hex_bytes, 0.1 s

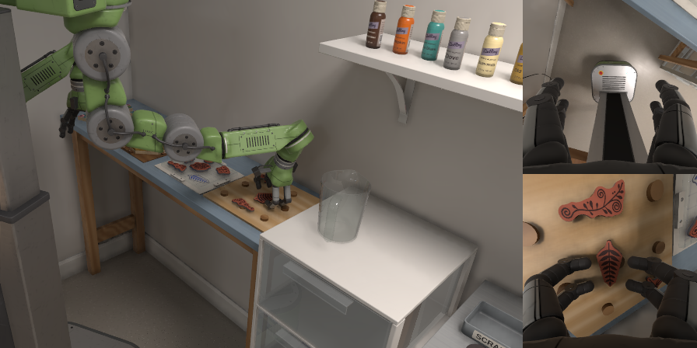R 73 759 1279, -23 93 30, -43 -37 82, 45, tips 19 -31 131, 18 31 131, -18 30 131, -18 -31 130. L -473 635 1349, 0 100 0, 94 0 -33, 126, tips 18 74 147, 18 -74 147, -18 -74 147, -18 74 147. Base. Camera 784, 3 47 88, 100 -7 0

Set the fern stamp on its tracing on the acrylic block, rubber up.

800800800800800800A35800800800800800800800800800800800800800800800800800800000800800800800800800800800800800800800800800800
